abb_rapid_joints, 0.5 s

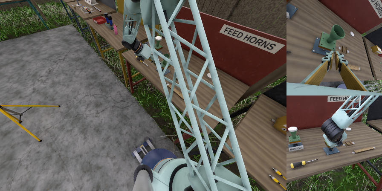R joints -48 52 88 -50 68 97, 747 431 129, 38 -64 -67, -42 -77 49, 8. Torso joints 143. Camera 43 242 710, 49 25 -84, 45 -89 0
MoveAbsJ [-47.6,51.7,88.2,-49.7,67.8,97.0], vmax, fine, tool0;
g_MoveTo 7.9;
Set_torso [143.3];

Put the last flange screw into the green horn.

MoveAbsJ [-43.6,54.2,74.7,-36.9,70.5,120.4], vmax, fine, tool0;
g_MoveTo 0.1;
